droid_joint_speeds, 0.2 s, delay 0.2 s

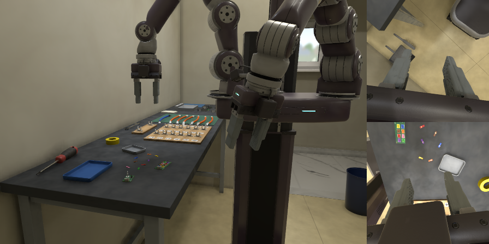R joints 77 5 9 130 6 35 -83, 134 -458 207, 6 0 -100, 1 -100 0, 52. L joints -38 47 3 80 20 51 47, 416 -162 147, -15 -22 -96, -39 91 -15, 52. Torso joints 752. Camera 962 -230 304, -97 -12 -20, -12 99 0

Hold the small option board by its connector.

[-0.24, 0.17, 0.08, -0.10, 0.23, -0.18, 0.04, 0.63, -0.13, 0.09, 0.06, -0.04, 0.58, -0.19, 0.26, 0.63, 0.000]
